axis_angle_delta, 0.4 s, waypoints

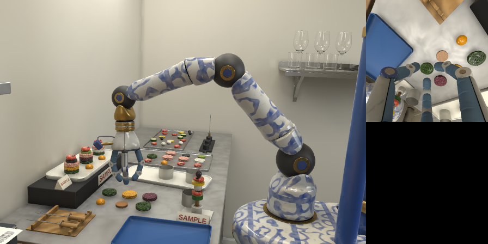R 568 64 115, -8 10 -99, 26 -96 -11, 33, tips 0 -24 146, 22 12 146, -21 12 146. Base. Camera 234 1004 498, 17 -97 -20, -98 -18 4

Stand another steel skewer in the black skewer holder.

position: 0.0 -0.1 0.0; rotation: 0.98 -0.15 -0.12 0.1; gripper: 3.3; thumb: 0.0 0.0 0.0; index: 0.0 0.0 0.0; middle: 0.0 0.0 0.0
base: 0.5 7.6 0.0
